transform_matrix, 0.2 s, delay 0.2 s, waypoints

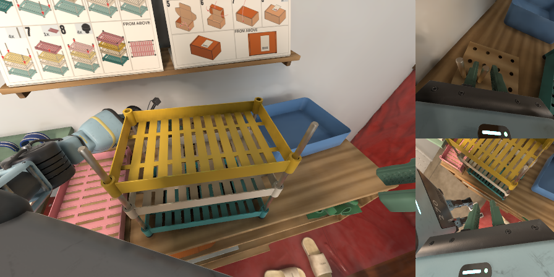R 298 -147 458, 15 55 -82, 96 -27 0, 24. L 703 310 93, 60 -56 -57, -68 -73 0, 28. Base. Head 15 46. Camera 161 21 624, 67 18 -72, 26 -97 0
right matrix: 0.225 0.962 0.154 0.298 0.790 -0.273 0.549 -0.147 0.570 -0.002 -0.822 0.458; gripper: 0.024
left matrix: 0.416 -0.680 0.604 0.703 -0.388 -0.733 -0.559 0.310 0.822 -0.001 -0.569 0.093; gripper: 0.028
base: 0.000 0.000 0.000
head: 0.261 0.801

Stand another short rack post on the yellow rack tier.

right matrix: 0.225 0.962 0.154 0.297 0.790 -0.273 0.549 -0.148 0.570 -0.002 -0.821 0.459
left matrix: 0.417 -0.679 0.604 0.702 -0.389 -0.734 -0.557 0.312 0.822 -0.003 -0.570 0.092; gripper: 0.001
head: 0.250 0.800
